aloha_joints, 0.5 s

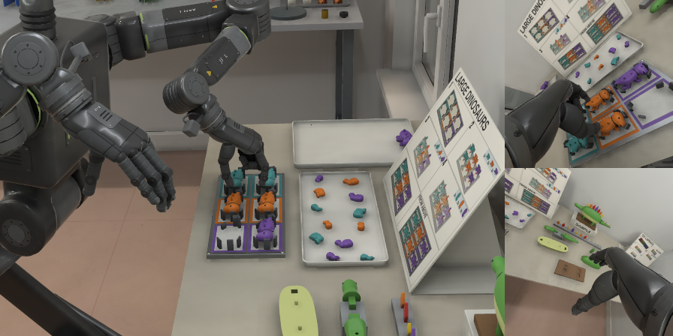R joints 105 90 -58 121 -87 94 -149, 356 -399 312, 0 0 -100, 100 0 0, 96, tips 15 -12 123, 21 106 124, 4 106 125, -13 107 122, -28 104 102. L joints 101 28 -106 132 52 -97 117, 388 84 78, 1 6 -100, -98 -20 -2, 32, tips 15 -14 125, 15 -79 126, 6 -43 72, -10 -40 64, -22 -40 57. Torso joints 239. Base. Camera 779 -1266 827, -24 86 -46, 97 25 -4
[1.768, 0.482, -1.845, 2.310, 0.915, -1.698, 2.040, 0.33, 0.015, -0.014, 0.125, 0.015, -0.079, 0.126, 0.006, -0.043, 0.072, -0.010, -0.040, 0.064, -0.022, -0.040, 0.057, 1.833, 1.570, -1.013, 2.113, -1.525, 1.644, -2.596, 1.00, 0.015, -0.012, 0.123, 0.021, 0.106, 0.124, 0.004, 0.106, 0.125, -0.013, 0.107, 0.122, -0.028, 0.104, 0.102, 0.239, 0.000, 0.000, 0.000]

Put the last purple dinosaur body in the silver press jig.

[1.785, 0.814, -1.869, 2.154, 0.855, -1.430, 1.688, 0.34, 0.015, -0.014, 0.124, 0.015, -0.079, 0.126, 0.006, -0.043, 0.074, -0.010, -0.040, 0.066, -0.022, -0.040, 0.058, 1.831, 1.574, -1.016, 2.113, -1.526, 1.638, -2.600, 1.00, 0.015, -0.012, 0.123, 0.021, 0.106, 0.124, 0.004, 0.106, 0.125, -0.013, 0.107, 0.122, -0.028, 0.104, 0.102, 0.240, 0.000, 0.000, 0.000]
